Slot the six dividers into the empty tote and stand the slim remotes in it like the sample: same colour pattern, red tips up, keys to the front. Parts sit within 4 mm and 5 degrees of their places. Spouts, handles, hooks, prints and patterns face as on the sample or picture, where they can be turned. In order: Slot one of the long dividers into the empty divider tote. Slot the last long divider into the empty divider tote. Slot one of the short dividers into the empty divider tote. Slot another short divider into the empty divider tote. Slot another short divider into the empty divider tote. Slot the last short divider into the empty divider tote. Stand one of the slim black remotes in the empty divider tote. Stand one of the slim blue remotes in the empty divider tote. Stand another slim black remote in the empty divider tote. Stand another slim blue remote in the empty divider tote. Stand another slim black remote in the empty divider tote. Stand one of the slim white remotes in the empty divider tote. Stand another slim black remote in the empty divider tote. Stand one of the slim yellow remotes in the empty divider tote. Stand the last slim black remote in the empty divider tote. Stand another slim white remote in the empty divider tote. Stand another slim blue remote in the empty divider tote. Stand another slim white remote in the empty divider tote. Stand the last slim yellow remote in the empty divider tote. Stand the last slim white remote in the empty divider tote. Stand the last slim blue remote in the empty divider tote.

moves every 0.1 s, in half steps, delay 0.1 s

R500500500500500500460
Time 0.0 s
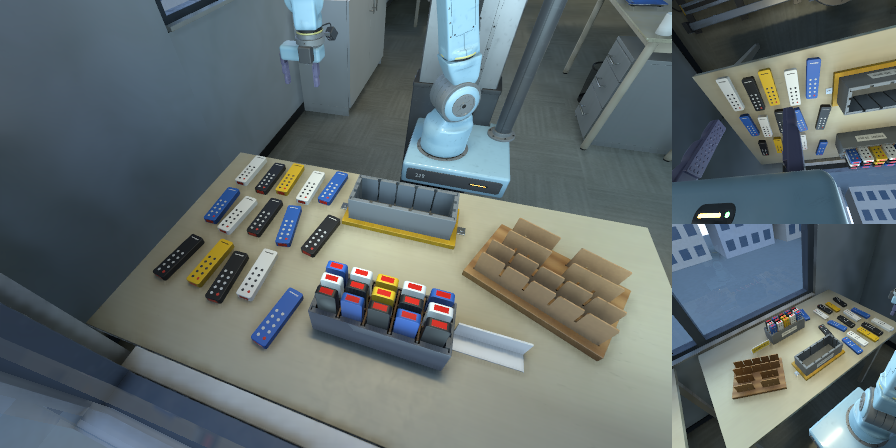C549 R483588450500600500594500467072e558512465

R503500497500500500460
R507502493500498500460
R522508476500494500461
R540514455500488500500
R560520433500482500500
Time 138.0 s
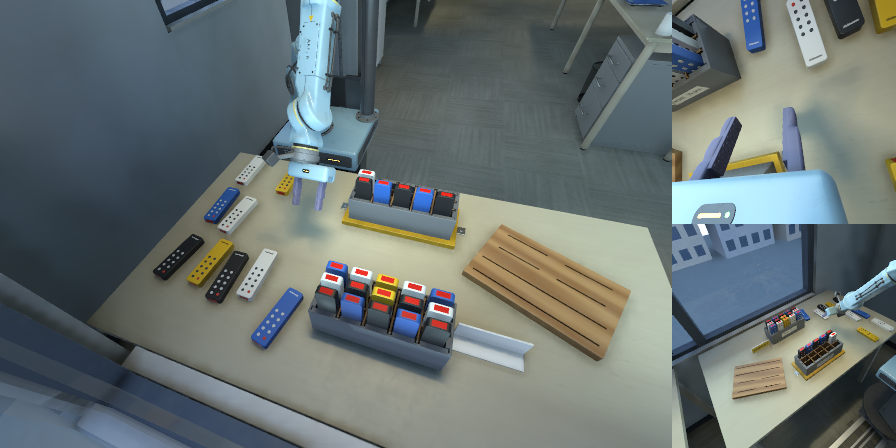C549 R470624373482579441413516547051e493525460

R419524448531494486500e442538429
R414524447531492489500
R417524444530490490500
R419524445528488492500
R417522447528486495500
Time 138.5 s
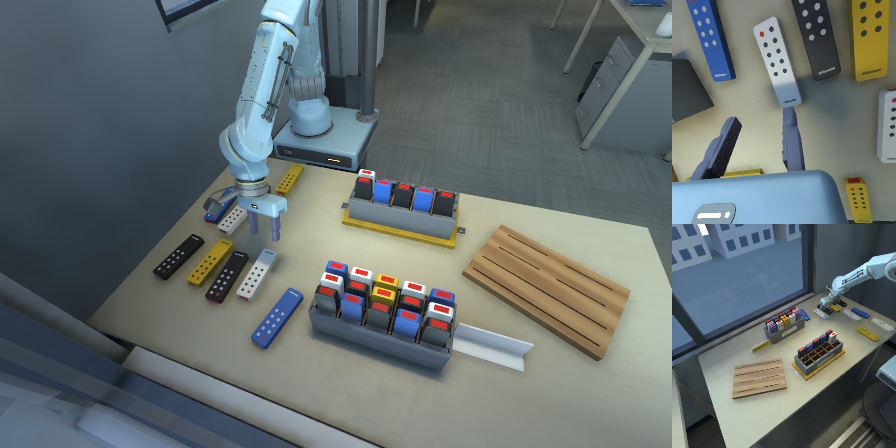C549 R447630358494594465412512545051e478537440

R419520448525484497500
R421520448523484500500
R430522454520486503500
R441524460516486504500
R457530464510490504500
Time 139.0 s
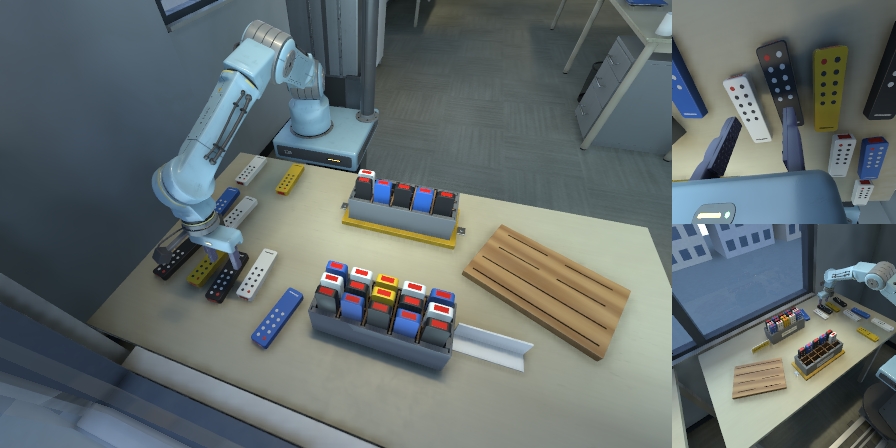C549 R426636344498599486406503535051e461558422

R471540467506494503500
R485538476
R493522487
R499508496
hold
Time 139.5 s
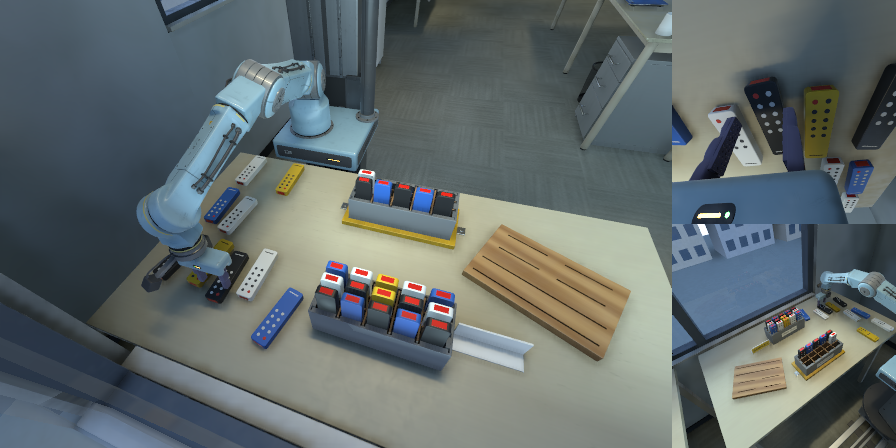C549 R420644338497599490405500531051e454574416

hold
hold
hold
R500504500
R500508500
R499518501500498500500
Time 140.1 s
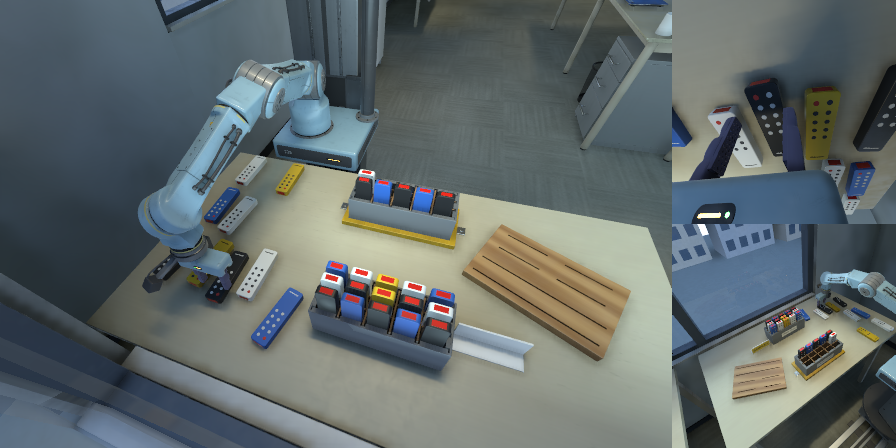C549 R420644338497599490405500531051e454574415

R500528503
R503534500
R504532499
R504522499
R503512500500500500460
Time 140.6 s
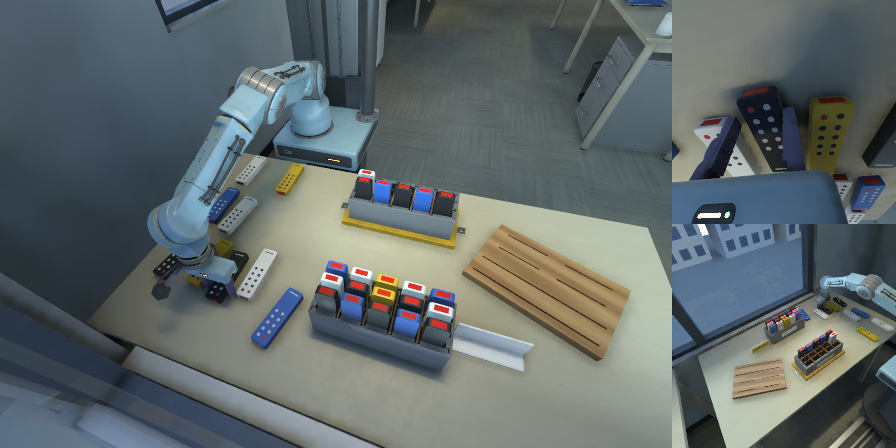C549 R420652338497599490405500530051e454577414

R501502499500500500460
R500498500500500500460
R500496500500500500460
hold
hold
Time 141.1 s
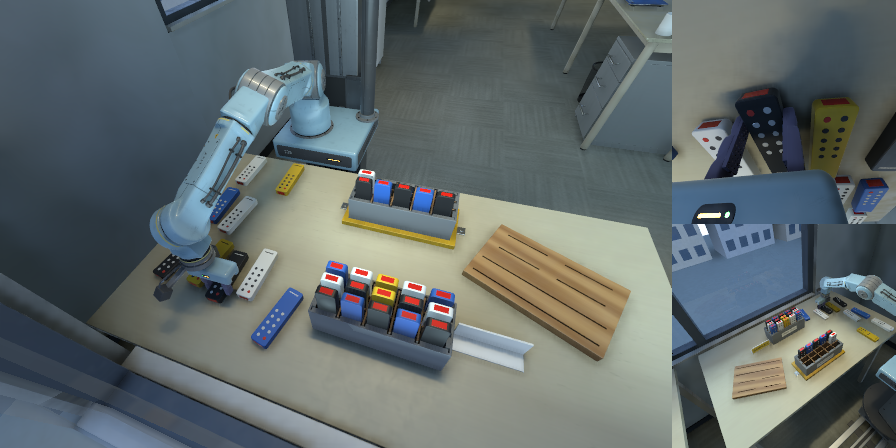C549 R421652338497599490405500530039e455578414

hold
R500496503
R503488506
R517468517500502500500
R534450532499502501500
R555432547494504503500e555398542
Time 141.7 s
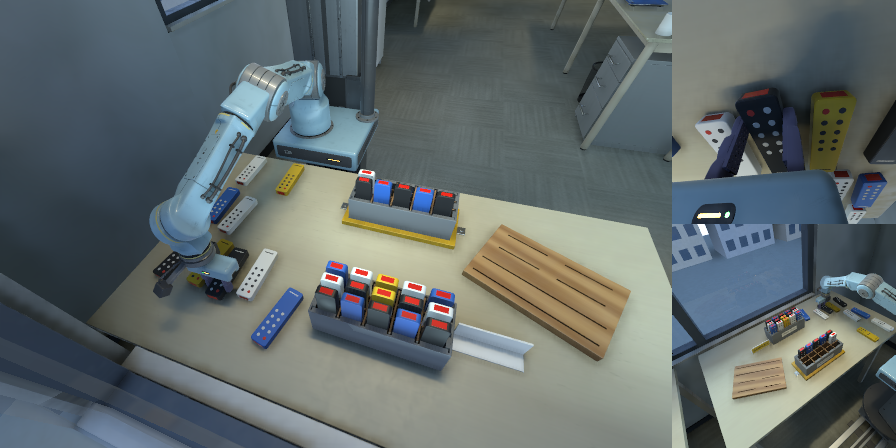C549 R422649340497599490405500531039e456574415

R569424559493506504500e566384559
R580420565490506504500e571386570
R584422563487504501500e571396579
R585422565483504500500e565404587
R585422562482506498500e557410595
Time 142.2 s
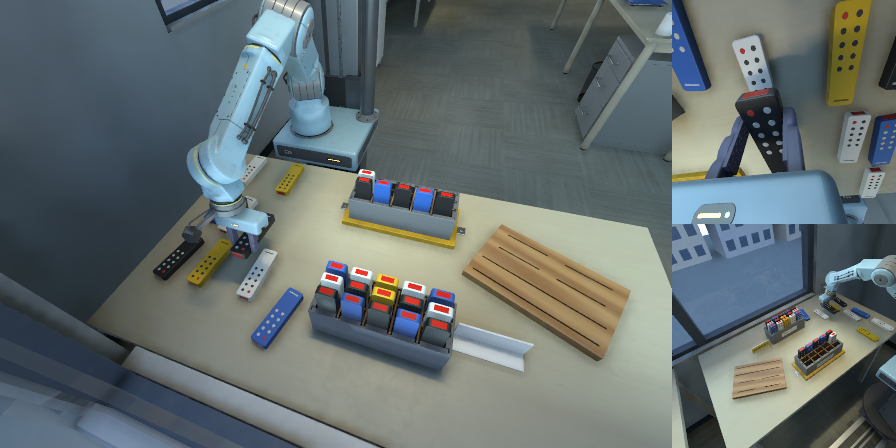C549 R441630355493598481406500534039e474545432

R587422561482506498500e547418602
R587424561477504497500
R593430561473504495500
R595438561470504493500
R601454555468504490500
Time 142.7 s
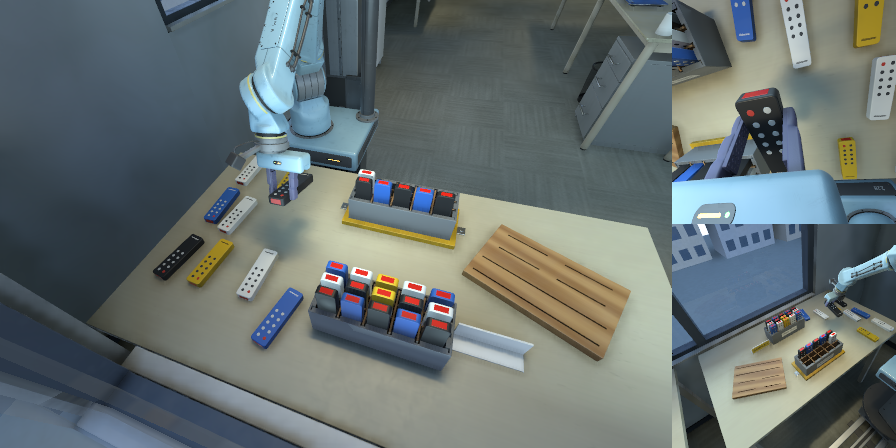C549 R465609372494592461408510538039e486523460

R598470549466504488500
R594480542465504487500
R593484538462504487500
R587484535462504490500
R580486534462504492500e507492538
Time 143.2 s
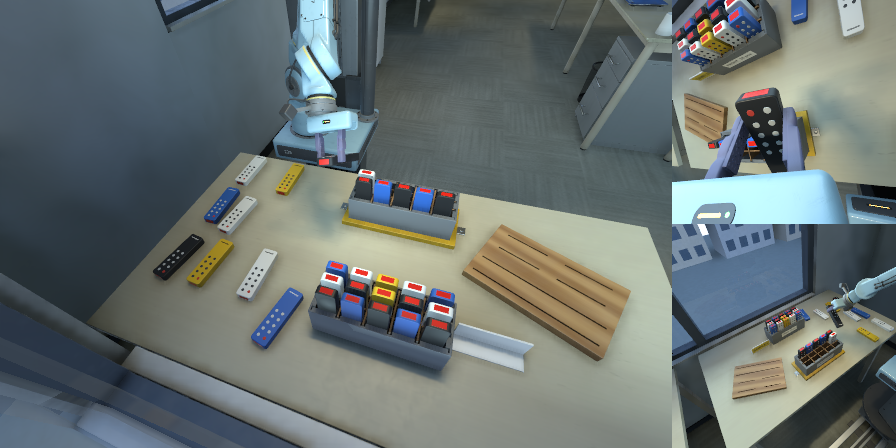C549 R491601385502574433412533534039e489514484

R570484532463508500500e507496527
R559482529463512508500
R559480529460512519500
R552478528457514528500
R545478523459514535500
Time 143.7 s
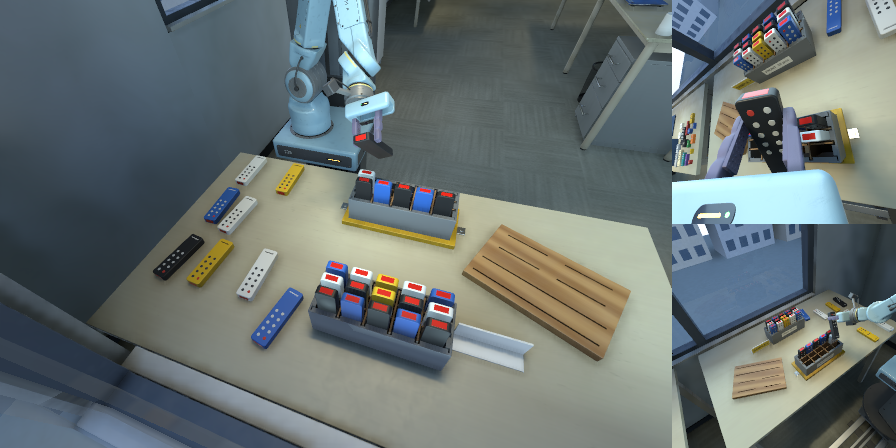C549 R510596394494547412413540527039e495514492

R539482517461512541500
R532488513464512543500
R531496509467512543500e617560517
R524512499473512538500e619574507
R516530490478510532500
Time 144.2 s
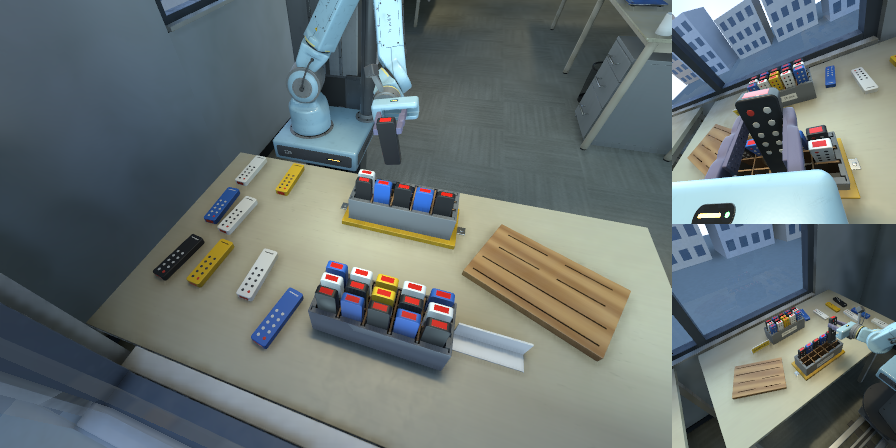C549 R520593399473508404405515528039e522524496

R505544479484508524500
R497548475491504514500
R496536482497502506500
R496520490
R499508496500500500500
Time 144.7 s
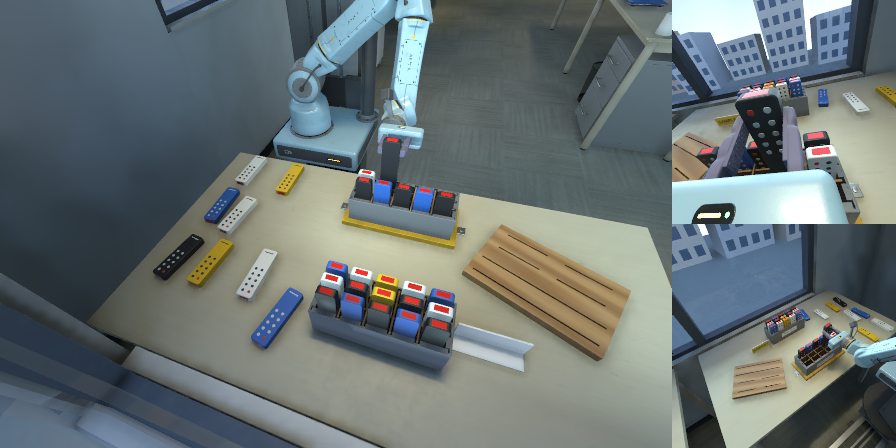C549 R521603394467490406406501533039e543543490

R499502499
hold
hold
hold
R500500500500500503500
R499500501
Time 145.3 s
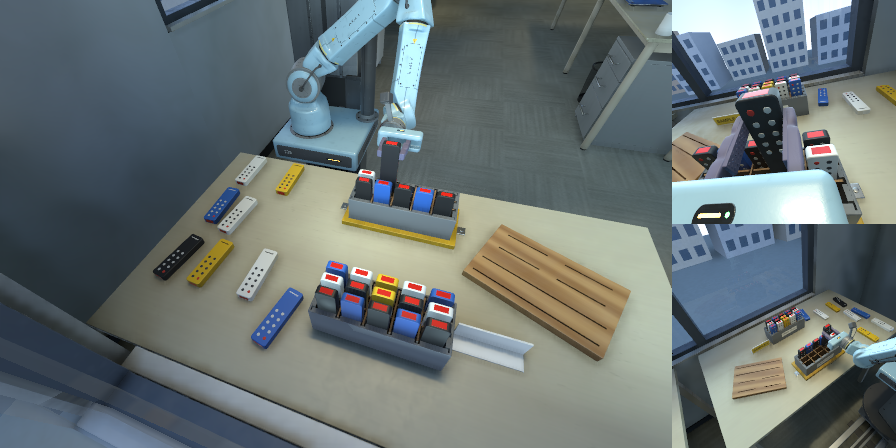C549 R521604394467490406406501533039e544544490

R500506503500500506500
R500514503500500506500
R500528500
R499538499
R500550500
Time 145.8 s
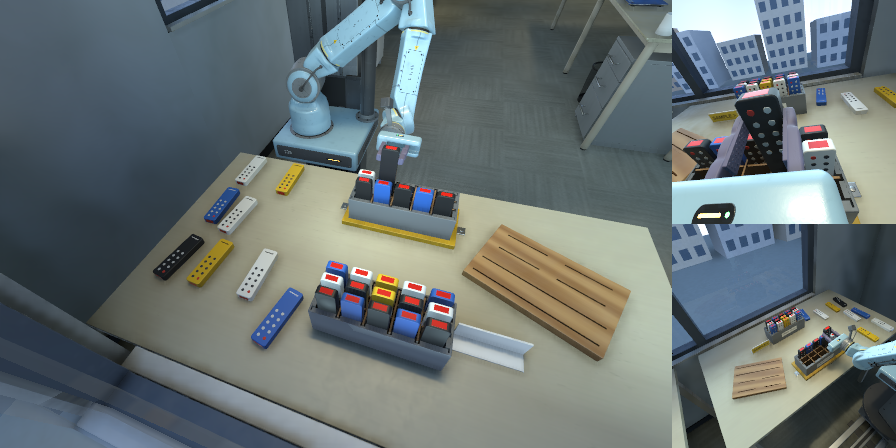C549 R521608394468489406406497533039e546547489

R501556501
R500560500
R499556499
R500546500
R501534501
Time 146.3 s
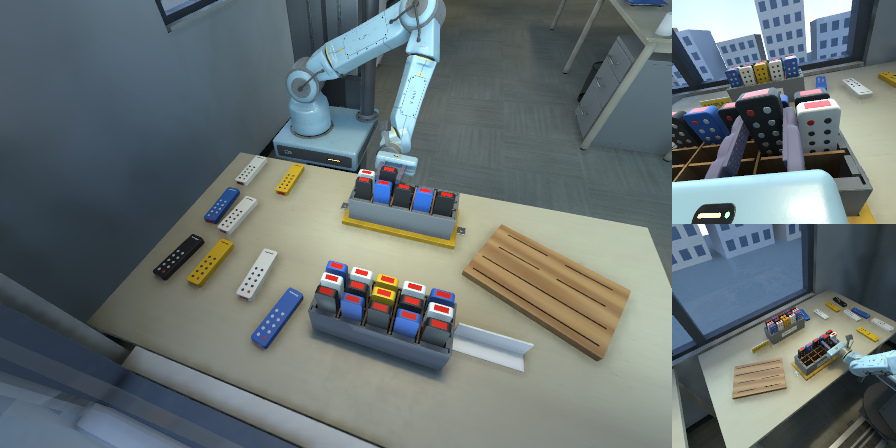C549 R521623394468489406406497533039e554560484

R500520500
R500508500
R500502500
hold
hold
R500500500500500500511
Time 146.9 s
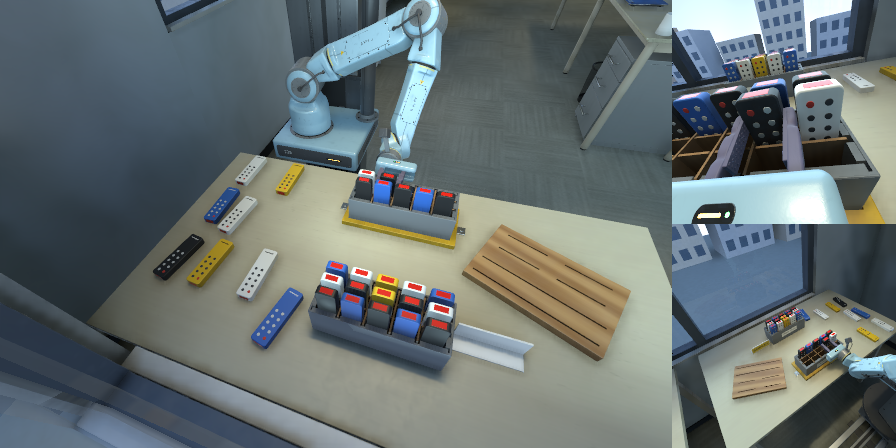C549 R521627394468489406406497533039e556564482

hold
hold
hold
R500498500
R500492500
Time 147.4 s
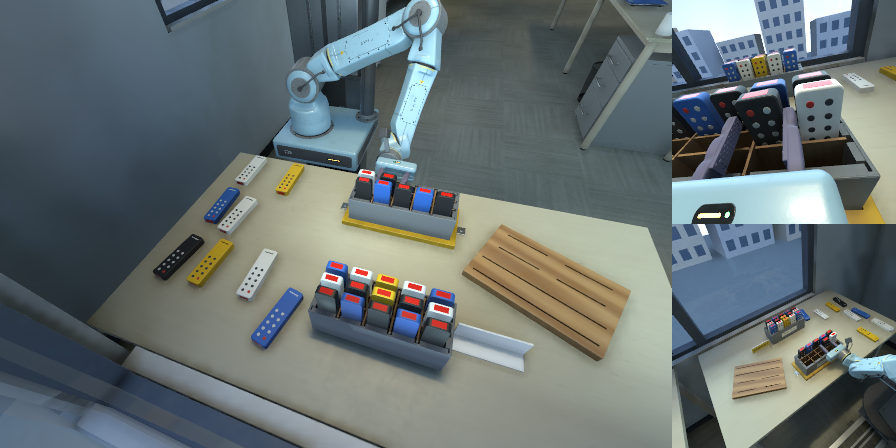C549 R521627394468489406406497533050e556564482

R501476501
R500454503
R497436506504500499500
R491426506511498494500
R481434510521498488500
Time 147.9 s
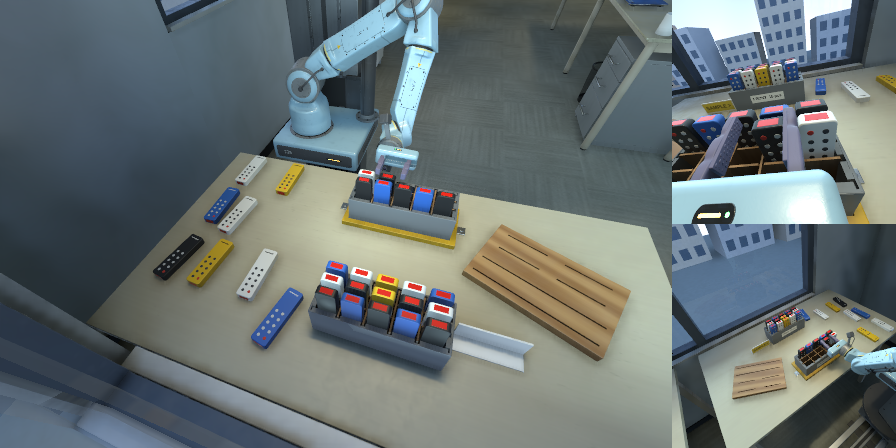C549 R521616395468491406405497533050e551555485

R469452511531496481500
R459476512540494475500
R450498515546494469500
R446510516546492467500
R445514518544492465500e377438500
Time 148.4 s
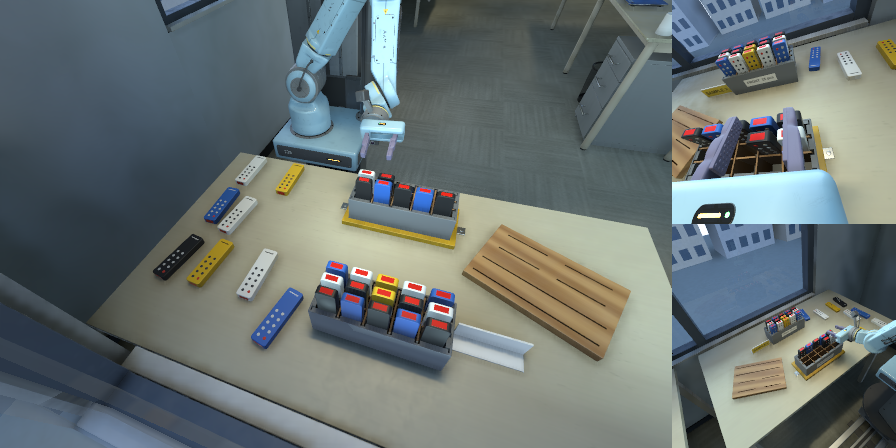C549 R511608398475530408404508528050e522526488

R439516520546494467500
R433518523546494469500
R430516523543494472500
R428516526543496475500
R426514527544498479500
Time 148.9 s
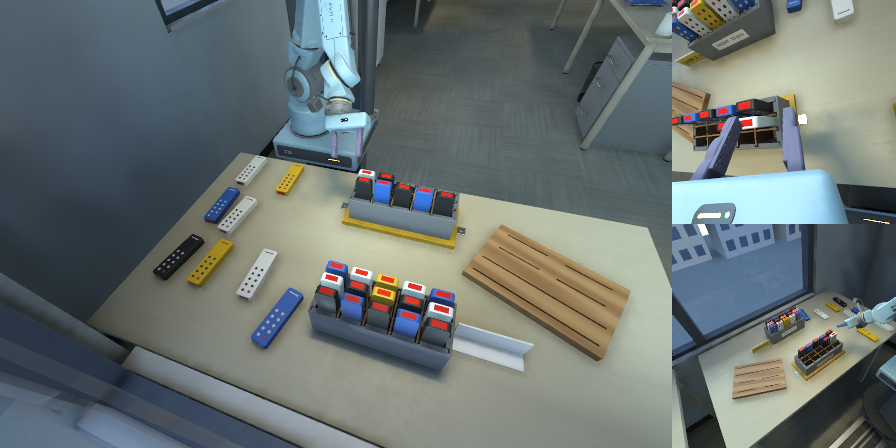C549 R493612404494569427407523529050e490513489

R423514527543498484500
R423514527543496486500
R422514529544496491500
R423516530547496494500
R423518530548496498500
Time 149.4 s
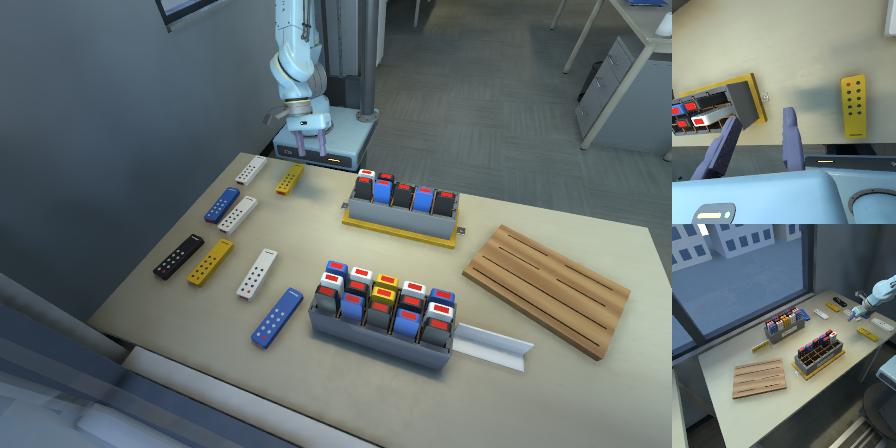C549 R472616412506591460409522536050e477511489

R423532530550494499500
R426554530551492501500
R432574527548492501500
R442588523542492501500
R454588519534492500500
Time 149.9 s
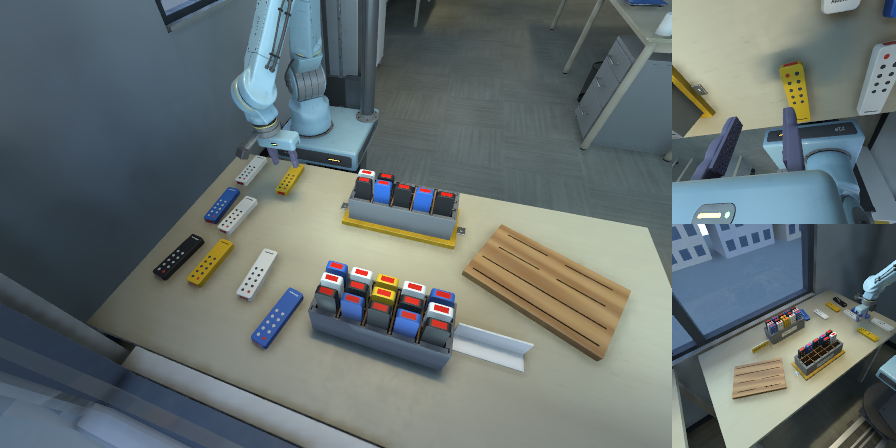C549 R453629420508600504407506536050e480518468

R470574512523494500500
R484550510513496502500
R493526504
R499510501
R500504500
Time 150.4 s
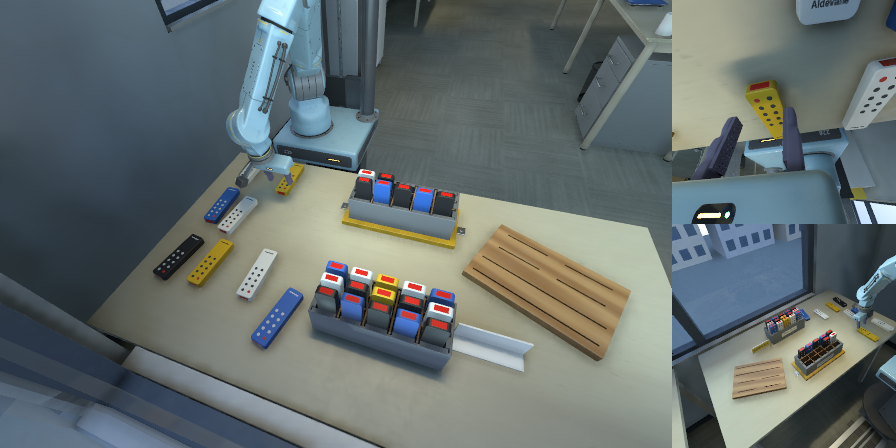C549 R447644422507598520406500533050e480530448

hold
hold
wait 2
R500502500
R501508499
R500520497501502499500
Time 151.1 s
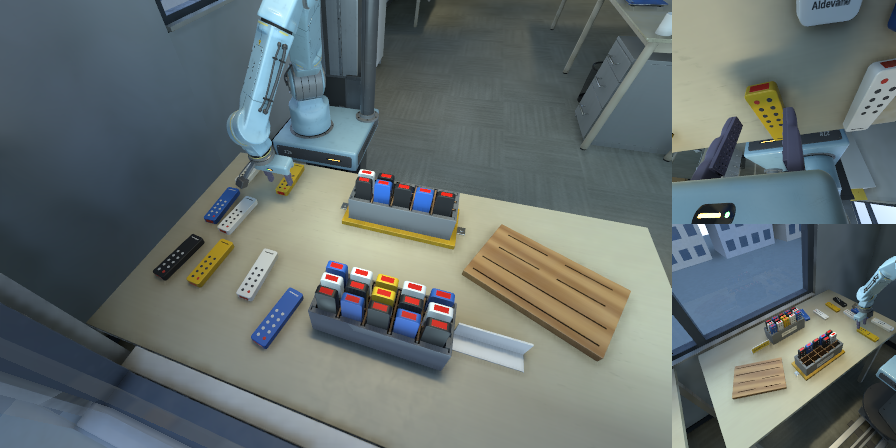C549 R447644422507598519406500533050e480530447

R500530497
R503534497
R507532499
R506524500
R503514500499500499460
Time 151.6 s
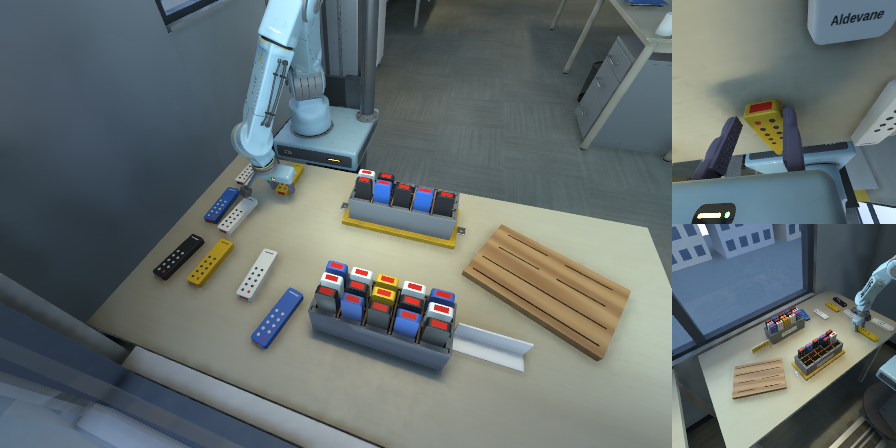C549 R448652421507598520406500534050e479535442

R500504500499500499460
R500498500500500500460
R501496499500500500460
hold
R500500500
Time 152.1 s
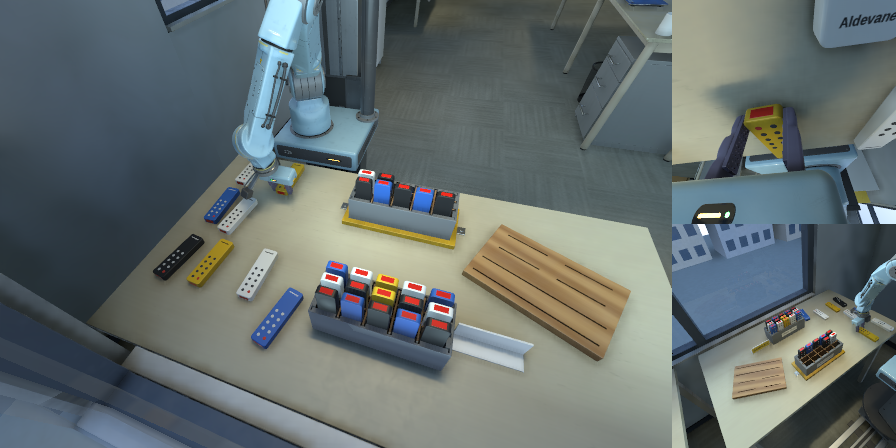C549 R448653421508598519406501534039e478536441

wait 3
R500494500
R501486499499500501500
R510464496493500498500
R521440493483498494500
R540416489472498491500
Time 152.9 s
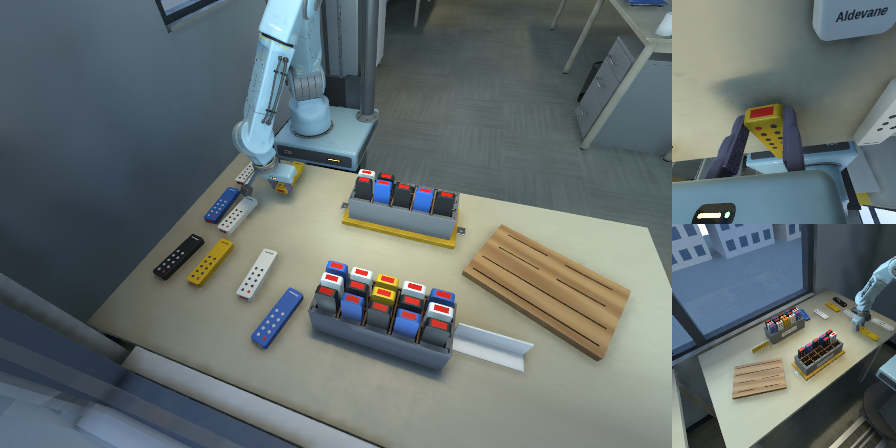C549 R449649421508598517406502534039e479533444

R557398484461498491500
R570390480453498492500
R577392478451498492500
R581408477452496497500
R582426478453494501500
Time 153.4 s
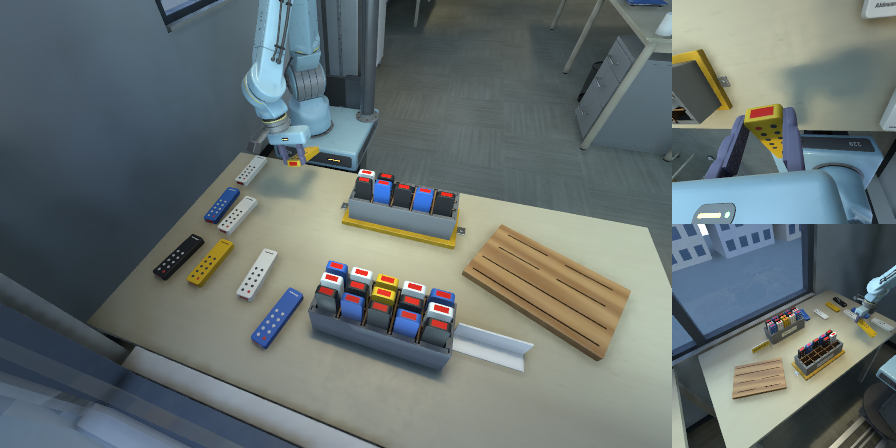C549 R465623416515597480406520528039e476514478

R582448478456494507500
R581466480459494509500
R571478481463496511500
R558482482469496511500
R554484487473496510500
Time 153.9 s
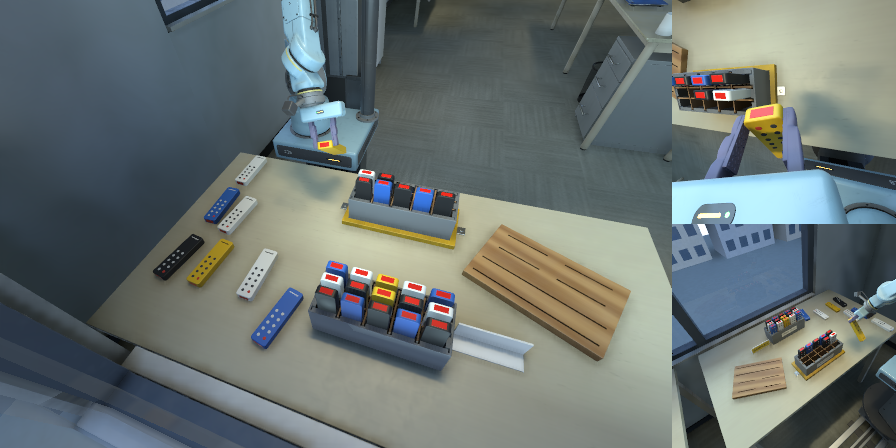C549 R486610411511583445404523514039e474509496

R564482485472496514500
R575480483466498519500
R581478483463502522500
R582476481463504522500e569512485
R582476481464506521500e582518487
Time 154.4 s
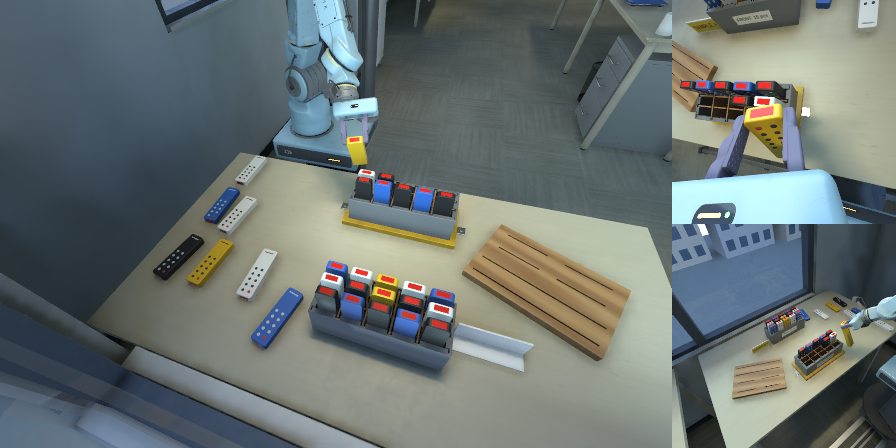C549 R504605406501564423401511507039e482510494

R585476481463510519500
R579476481463516516500
R579476484466520514500
R571478487470522510500
R557482489475522503500
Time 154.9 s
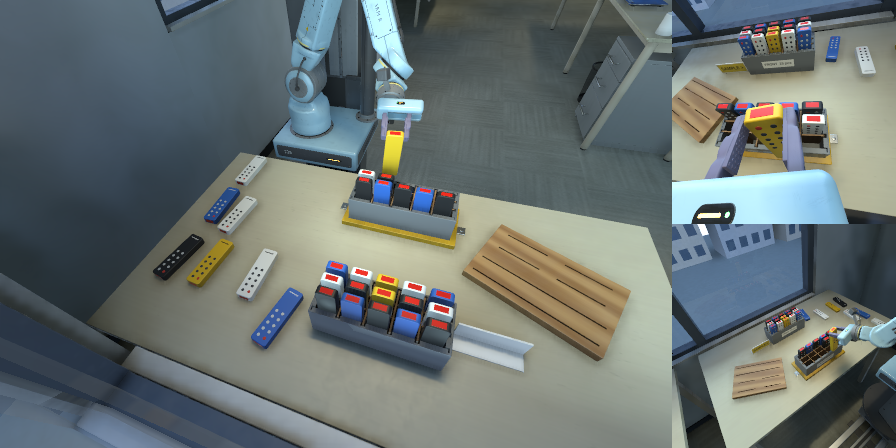C549 R526598401482535408402498518039e506517491

R537492484483518500500
R519504476489512500500
R500514463494506500500
R489520457
R488518464
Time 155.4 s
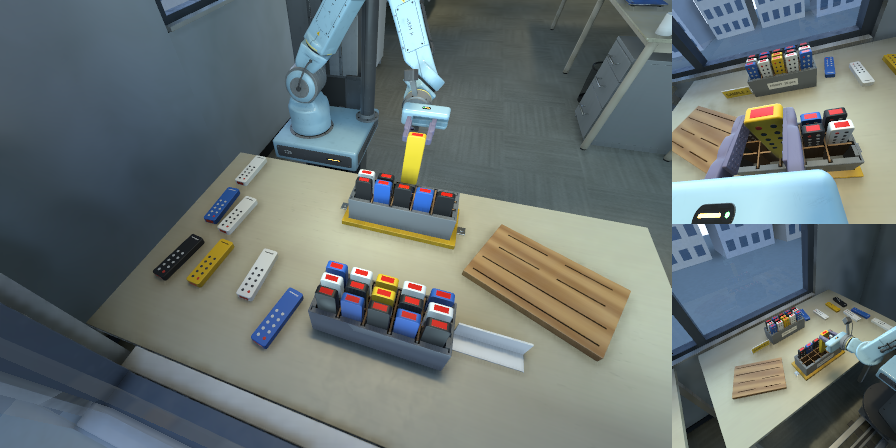C549 R535597396468521407405500532039e522526487

R493512479
R497504491
hold
hold
hold
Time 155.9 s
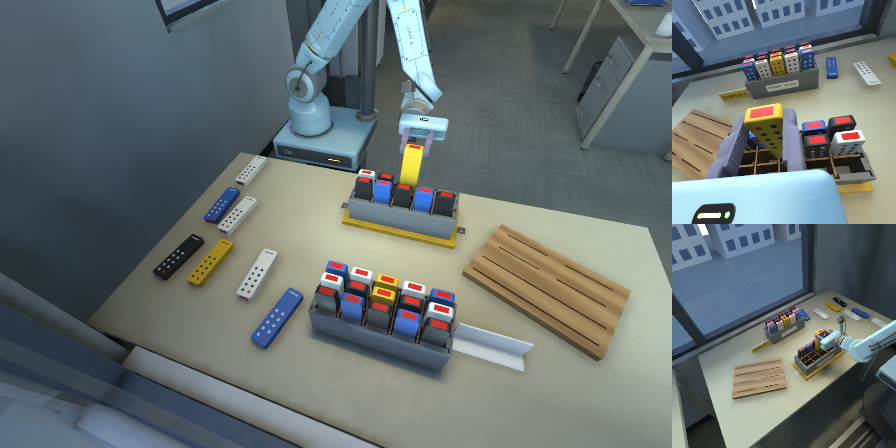C549 R533600390469521407405500532039e523528484

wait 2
R497502500501502501500
R496508499501502504500
R497514497
R499526499501500501500
R500538500
R500550500
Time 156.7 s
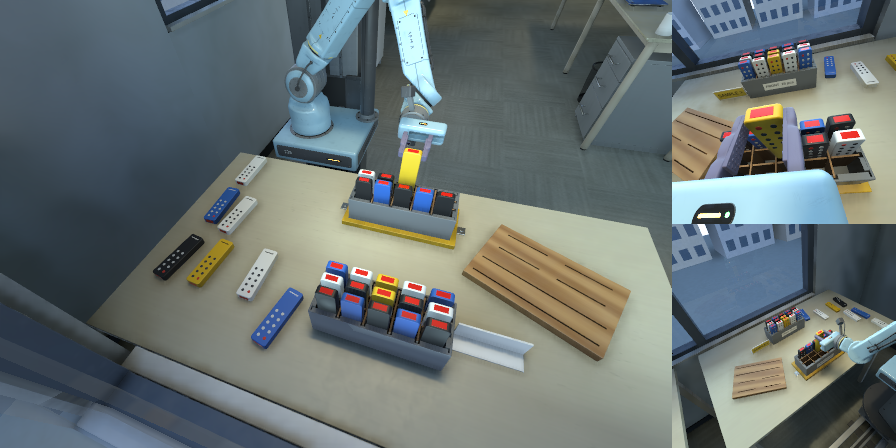C549 R533603390467521408406498533039e525530482

R500556500
R500558500
R500556500
R500546500
R500532500
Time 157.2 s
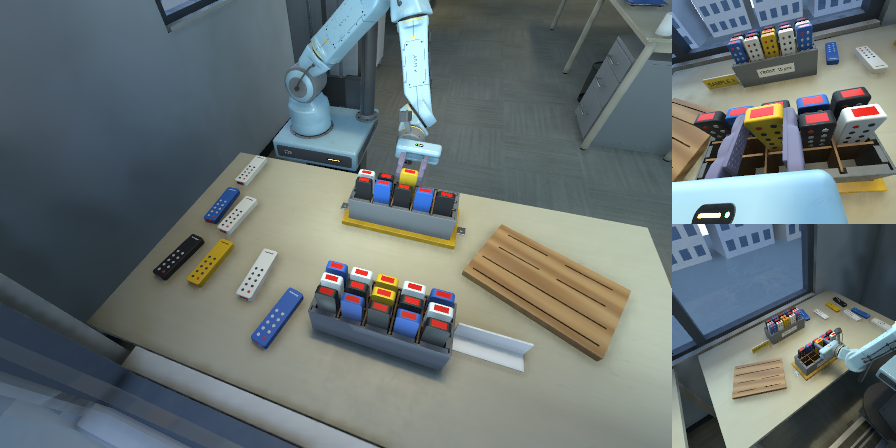C549 R533618390467521408406498533039e534538477

R500518500
R500508500
hold
hold
R500502500501500501511
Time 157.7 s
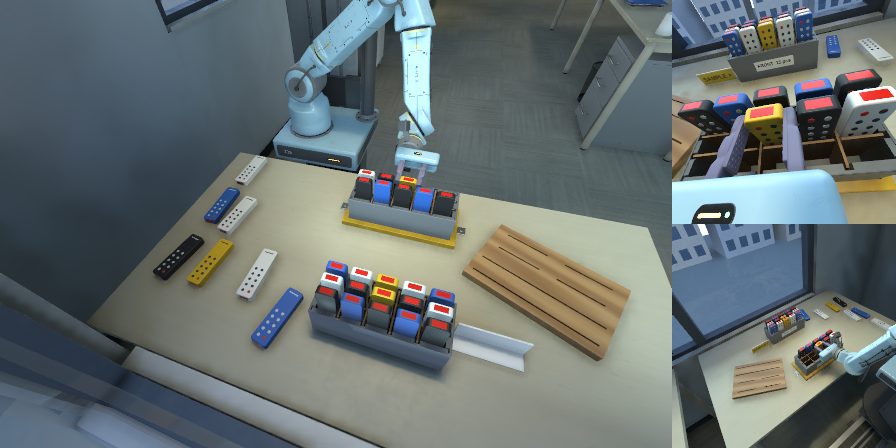C549 R533622390468521408406498533039e536542475

hold
R500502500500500500500
hold
R500496500
R499490501
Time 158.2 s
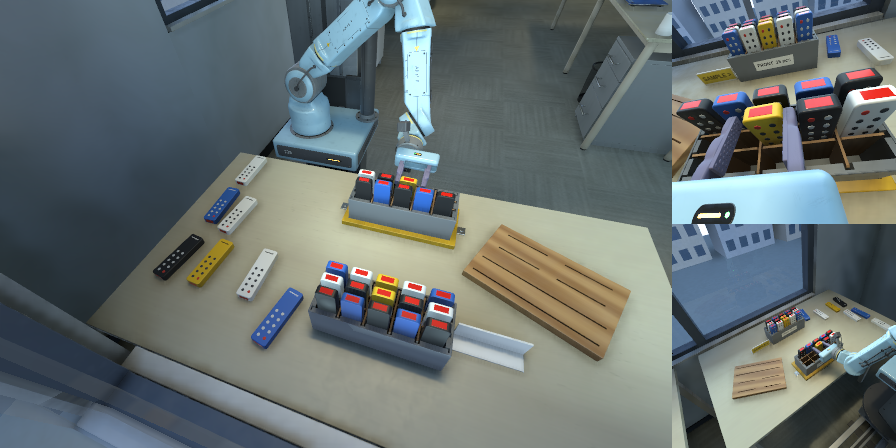C549 R533623390467521408406498533050e536542475

R500476503
R501456504
R494450503504500499500
R480458500509498497500
R456478492516498493500
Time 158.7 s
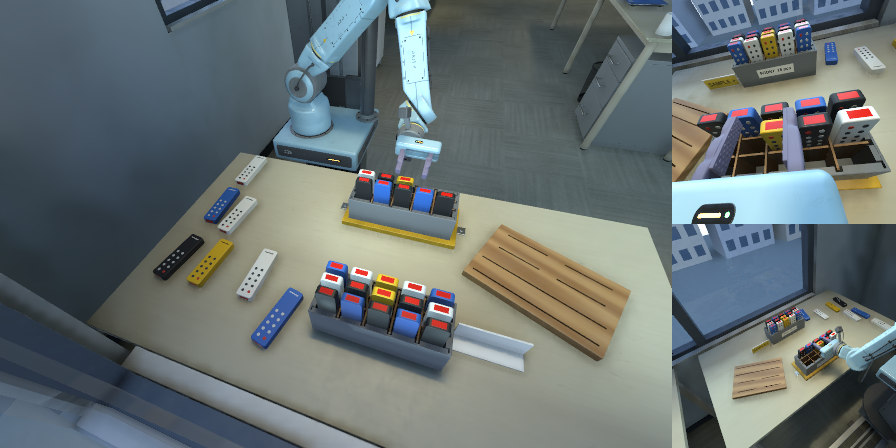C549 R532614391468523408405498533050e531536478

R430500482523498486500
R407516476529498481500e423462475
R393520473531500478500e417466472
R387522473533502476500
R384522473530502476500
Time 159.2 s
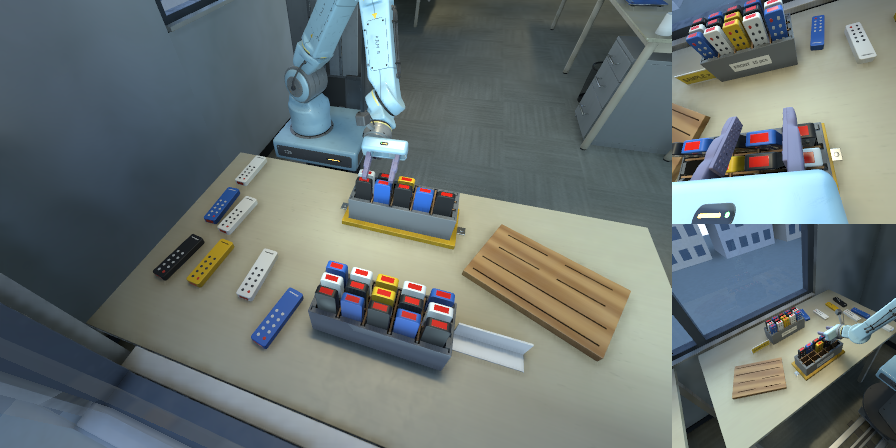C549 R509615385474549416405504532050e512525474

R386522474527504476500
R387522476527506476500
R389520475526506478500
R393518476524506479500
R394518477523506480500
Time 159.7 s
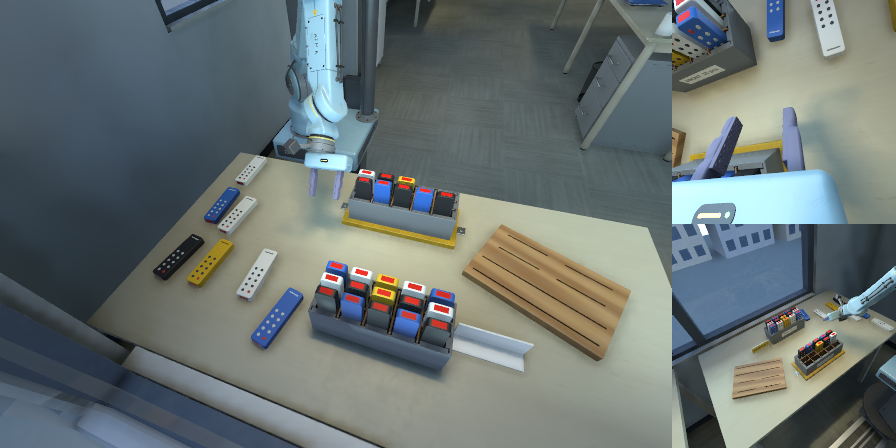C549 R479621378484572433409516538050e489521465

R391520475523506483500
R387520473523504483500
R386520474523504483500
R384518476523502486500e440530453
R386518474524500488500e441538448
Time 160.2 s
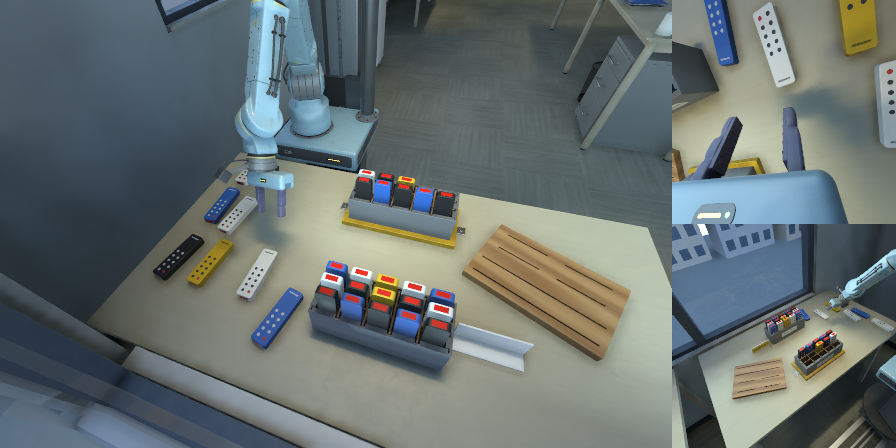C549 R449626371494587451414520546050e471525454

R386520474524500490500e443544447
R387520476523498492500e443552444
R387518476523496495500e441558446
R384518473523496497500
R386518474521496502500
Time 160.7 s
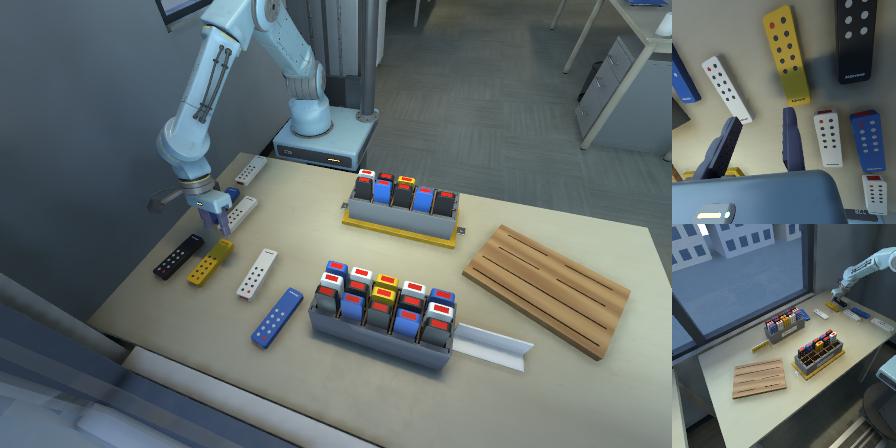C549 R417631364501596471414516549050e455538439

R387518476521496505500
R393518476518496507500
R408520478514496509500
R425524478511498509500
R444536477508500506500
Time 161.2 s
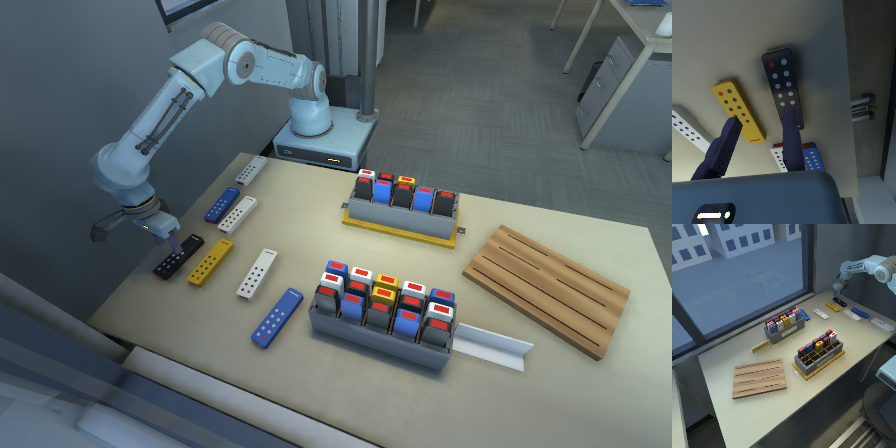C549 R389636358497599488412503548050e439559427

R465540478504500504500
R483528486
R493514493
R497506497
hold
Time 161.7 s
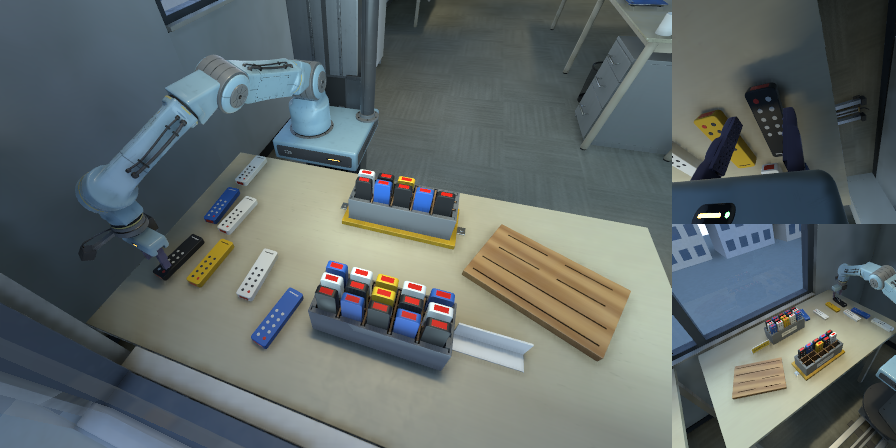C549 R382643354494599491412500548050e432573422

hold
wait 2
R501504499
R501508499
R503520497499498499500
R504530499
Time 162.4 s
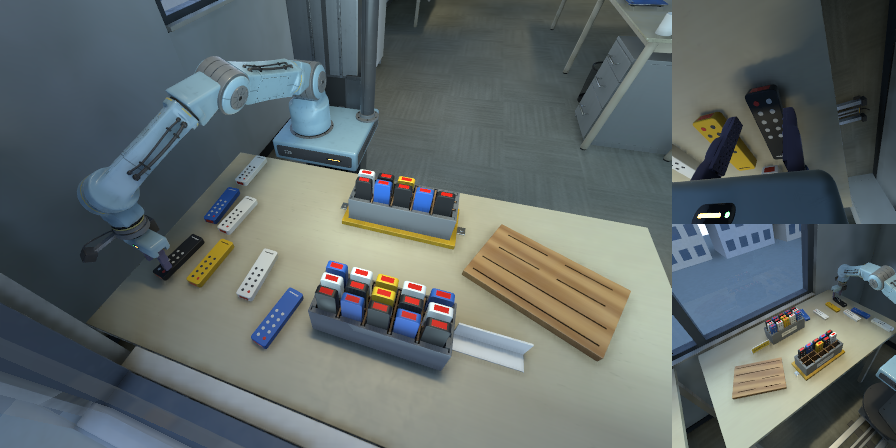C549 R382645354495599490412500548050e432574422

R504536499
R506532497
R503522497
R501512499500500500460
R501504499500500500460
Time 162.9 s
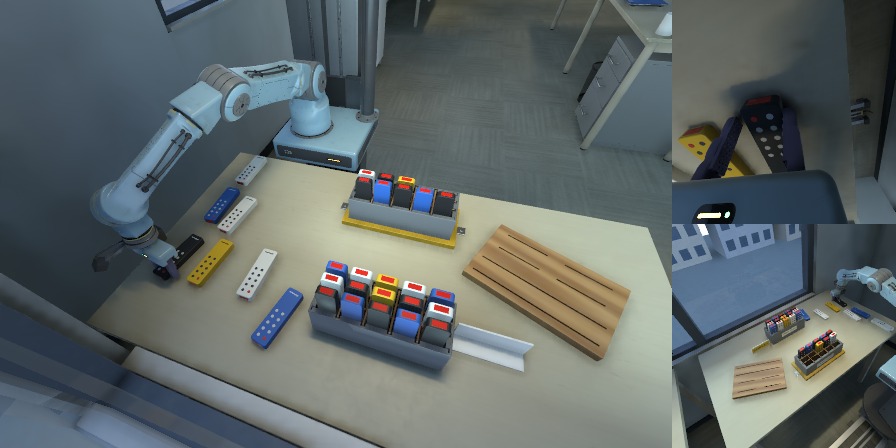C549 R383652353495599490412501547050e432577420

R501498499500500500460
R500498500500500500460
R500498500500500500490
R500500500500500500490
R500500500500500500490
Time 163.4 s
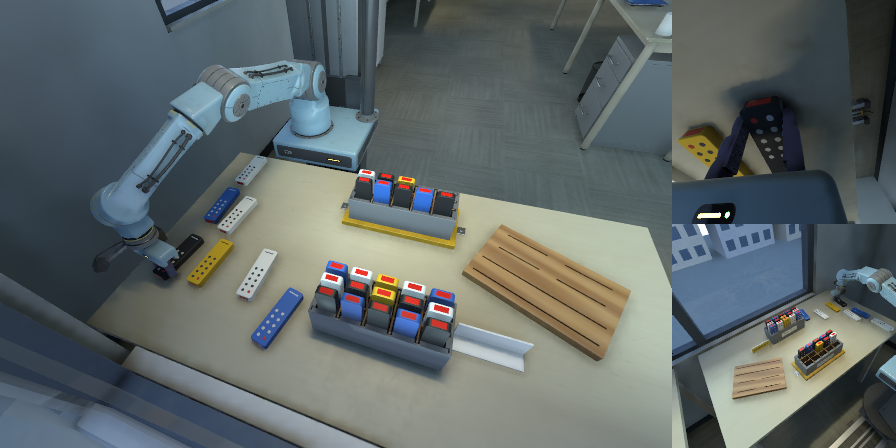C549 R384653353495599490412501548039e432578420

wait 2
R501494501
R506486506
R521468513
R542450523501498499500e532430519
R569430531499494499500e551402529
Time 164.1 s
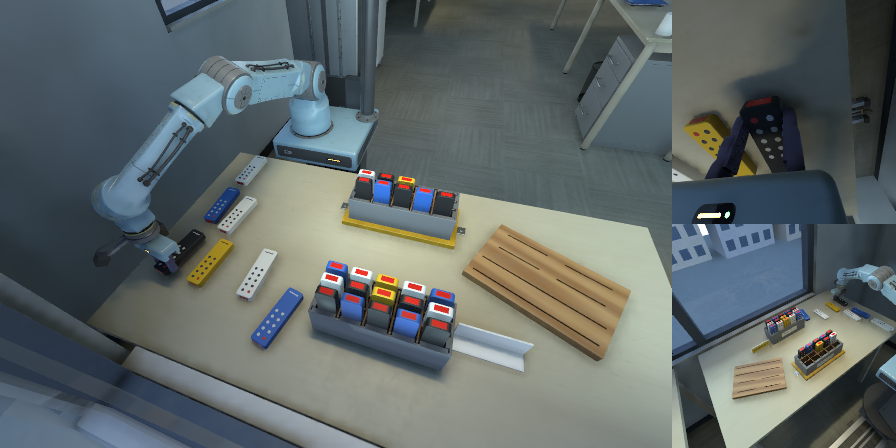C549 R387648355495599490412501547039e434573421

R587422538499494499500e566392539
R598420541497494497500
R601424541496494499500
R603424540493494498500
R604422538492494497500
